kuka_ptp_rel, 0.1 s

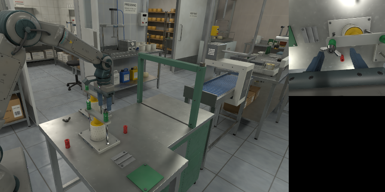R joints -21 24 -2 97 1 58 9, 542 168 242, 0 1 -100, -16 99 1, 63. Torso joints 534. Base. Camera 196 -613 663, 56 73 -40, 81 -59 4

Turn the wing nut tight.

PTP_REL {A1 -0.99, A2 -0.76, A3 0.22, A4 1.29, A5 -0.11, A6 -0.50, A7 1.24}
GRIP(62.7)
SET_base({forward 0.1, left 0.0, turn_left -0.04})
